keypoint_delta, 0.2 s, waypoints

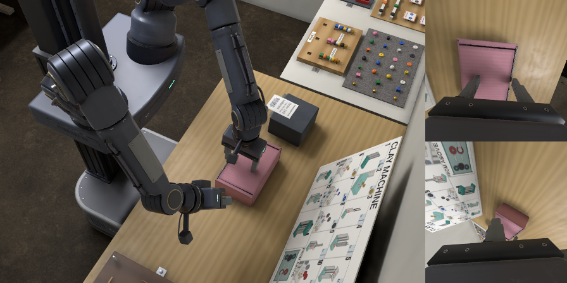R 35 981 488, 63 71 32, -77 59 23, 0. L 81 1043 643, -4 100 2, -86 -4 50, 72. Base. Camera 1896, 0 83 56, 100 0 0

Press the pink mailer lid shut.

R501501499 L499475507496501500503500494 B500500500
